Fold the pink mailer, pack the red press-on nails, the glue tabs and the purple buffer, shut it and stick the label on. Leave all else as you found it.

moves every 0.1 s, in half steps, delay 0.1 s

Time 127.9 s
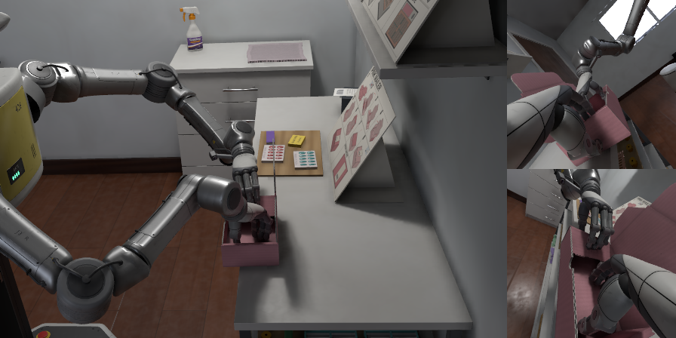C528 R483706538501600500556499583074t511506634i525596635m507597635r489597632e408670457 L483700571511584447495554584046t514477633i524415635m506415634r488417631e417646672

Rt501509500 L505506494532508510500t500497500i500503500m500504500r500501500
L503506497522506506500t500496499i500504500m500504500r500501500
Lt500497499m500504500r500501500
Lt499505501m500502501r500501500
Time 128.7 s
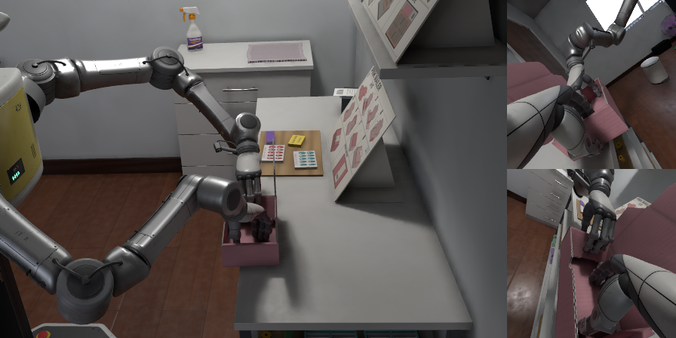C528 R483706538501600500556499583074t511506634i525596635m507597635r489597632e408671456 L484701571504593463497537593044t514478634i525419635m506418635r488419631e424632665

L503506500527508506500i500499500r500505500
L504508501529506504500t501495500i499500500m500501500r500499500
L503510500526502502500t501496500r500499500
L503510503523500499500t501496500
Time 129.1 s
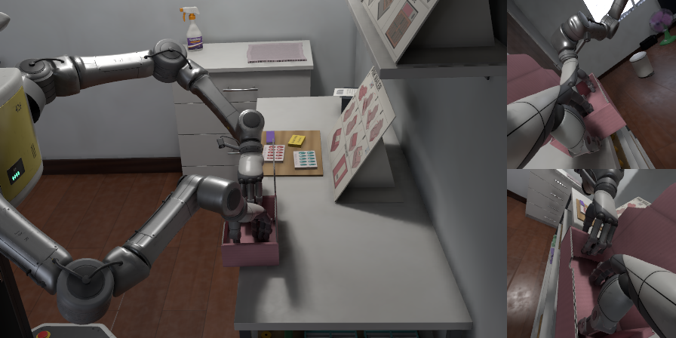C528 R483706538501600500556499583074t511506634i525596635m507597635r489597632e408671457 L484703572500598480499520598038t515472634i525418635m507418635r488419631e429623658

Rt501508500 L501508501521500500500t501497500
L501508501521500500500t501497500
L501508501518500501500t500497500
L503506500511500500500
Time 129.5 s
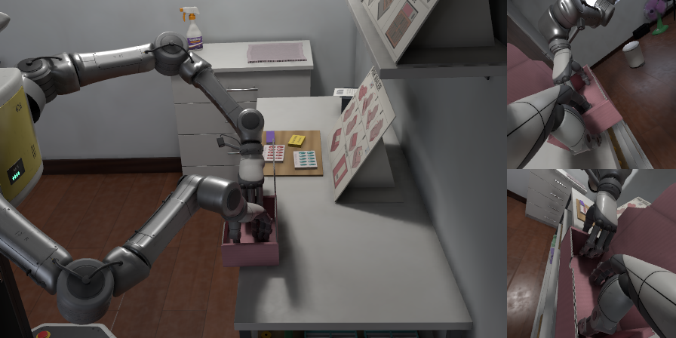C528 R484706538501600501556499583074t511506634i525596635m507597635r489597632e408671456 L484705573500600493500507600034t515469634i524418635m507418635r489419631e431618654

Rt501508501 Lt500498500
Rm500496501 L501500501t500498500
Lt500497500
L500498503
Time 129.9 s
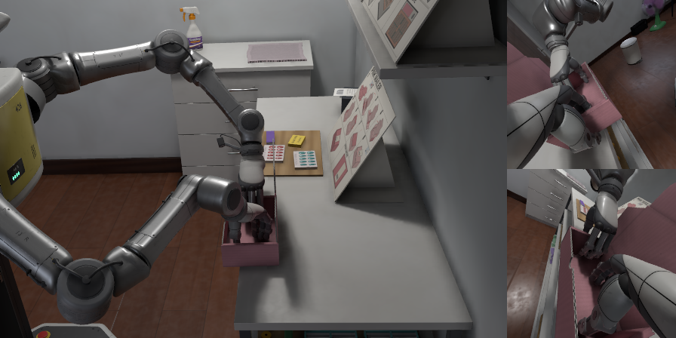C528 R484706538501600500556499583074t511506634i525596635m507597635r489597632e408671456 L485705573500600496500504600032t516466634i524418635m507418636r489419631e432616652

L500496503497500500500t500497500
Rm500496502 L500496506494500500500
L500496506492500500500t500498500r500501500
L500494506492500500500t500497500r500501500
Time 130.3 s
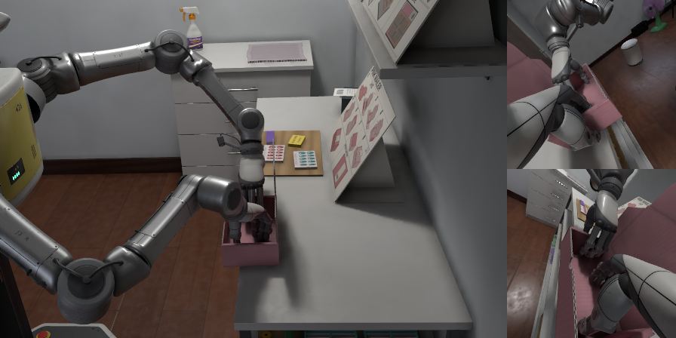C528 R484706538501600500556499583074t511506634i525596635m506596635r489597632e408670457 L484704574500600494500506600030t516463634i524417635m507417636r488418631e431616653

L500494506m499501499r500501500
L500498503497500500500t500498500
Lt500498500i500501500
Lt500498500m500501500
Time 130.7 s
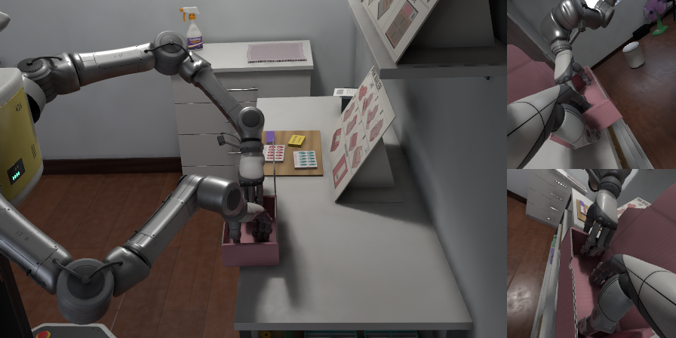C528 R484706538501600501556499583074t511506634i525596635m506596636r489597632e408671456 L485704575500600490500510600027t517460634i524417635m506417635r488417632e431618655

Lt500498500m501500500
Rm501497501 Lt500497500
hold
Lt500497500
Lm499500500
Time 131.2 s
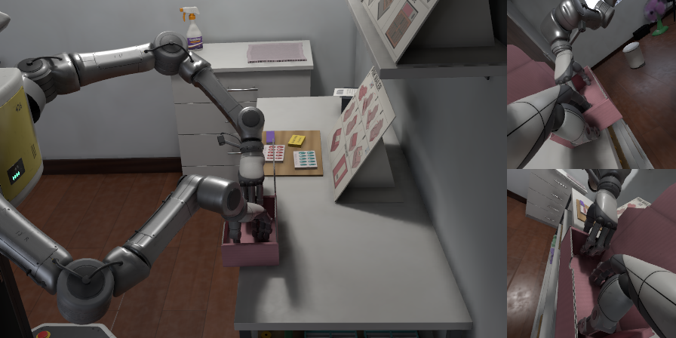C528 R484706538501600501556499583074t511506634i525596635m506596635r489597632e408671456 L485704575500600490500510600024t517456634i525417636m507416635r488417632e430618655

Lr500501500
Rt501508500 L500496503494500500500t501487494i500510498m499505499r500503499
L500494506492500500500t503471485i499519496m500510497r500505499
Lt505462476i498525493m500514496r500508498
Lt504465479
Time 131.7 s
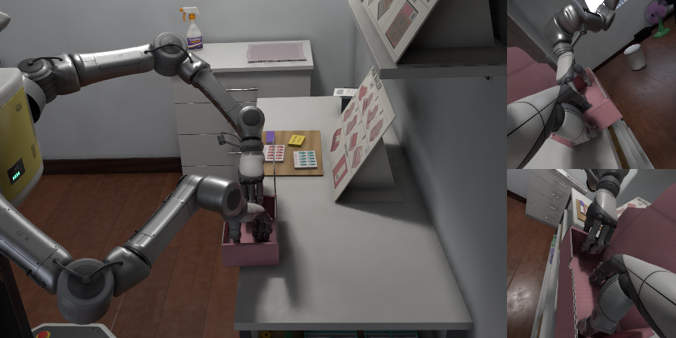C528 R484706538501600501556499583074t511505634i525596635m507596635r489597632e408671456 L485703575500599486500514599017t518452633i525419635m506418635r488418631e430619657

Rm500497501 Lt504466480i498524494
L500496500500498500500t504467480r500507499
Lt504466479
L500496497t504466479r500505500
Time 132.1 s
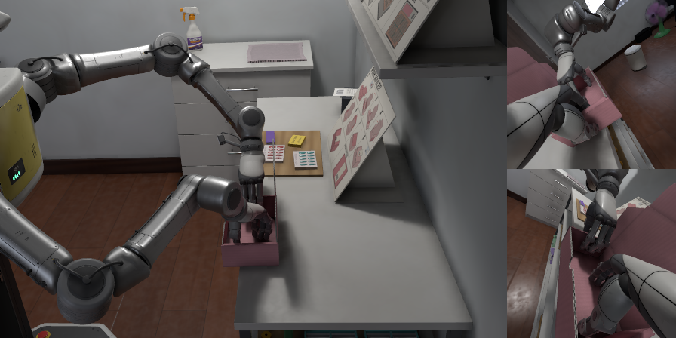C528 R484706538501600500556499583075t511505634i525596635m506596635r489597632e408671456 L485703576500599486499514599008t519449632i524426634m506424633r489423630e429620658

Lt503468480m500505499r500504500
Rm501498501 Lt503468481i499516495
Lt502471483i499515495r500504499
L498502490510500501500t501478488i499511497m500502500
Rt501510501 L499508486521500500500t500482491i499508498m500501500r500503499
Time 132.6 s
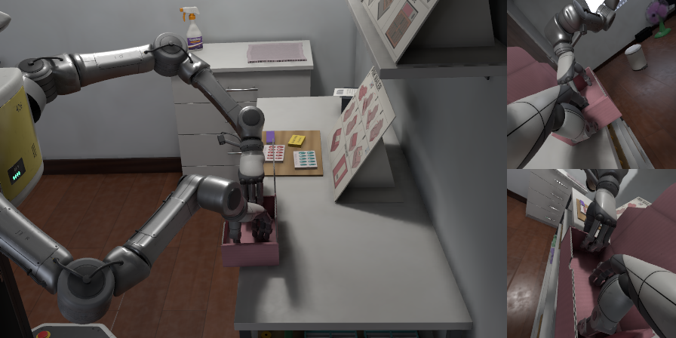C528 R484706538501600500556499583075t511505634i525596635m506596635r489597632e408671456 L485703576500599487499513599004t519447632i525428634m506426633r489425631e429620658

Rm501499502 L498514485527500500500t499485493i499506499m500500501r500502500
L498518485525500499500t499487494i499504499m500499501r500501500
L498520487518500501500t498489495i499503499
Lt498489496i500501500
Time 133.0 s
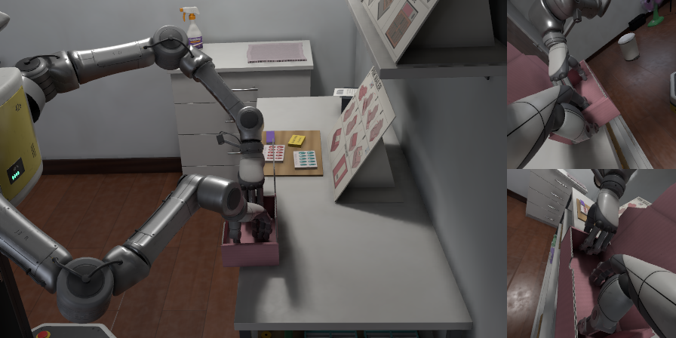C528 R484706538501600500556499583074t511505634i525596635m507596635r489597632e408670457 L485705575501600503499497600006t519450632i524429634m506426634r489426630e432612650

L500508492t498489496
Lt498489496i500499501
Lt498488495i500499500m500499500
Lt498487495
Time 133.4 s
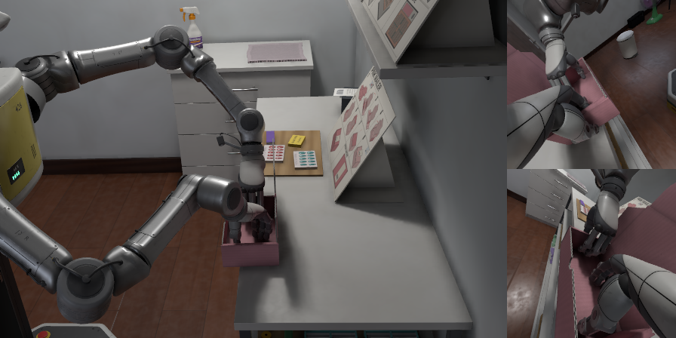C528 R484706538501600500556499583074t511505634i525596635m507596635r489597632e408671456 L485705575500600505499495600008t518451633i524428634m506425634r489427630e433611648

Lt501488495i500502499
Lt501488495
R497522497m500499501 L500504494t501484493i500504499m500501499r500501500
R499502499 L498502496t503471485i499511497m500505498r500503500
R503482500 L503500497t505463477i498516494m500508497r500504499
R516478501501500501500 L514500497t504465478i498517494r500505499
